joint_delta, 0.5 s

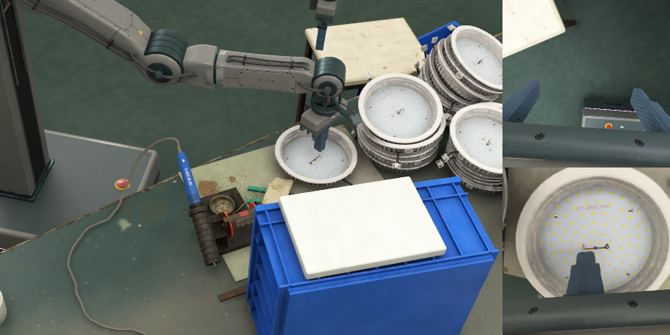R joints 52 -5 42 -3 -92 -144, 776 -179 50, 3 1 -100, -54 -84 -2, 0. L joints 43 0 60 0 -103 0, 725 240 59, 0 0 -100, 0 -100 0, 110. Torso joints 750. Camera 796 -1494 1357, -9 67 -73, 98 20 6

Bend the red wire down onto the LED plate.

R399492812490374485536 L500500498500501500500
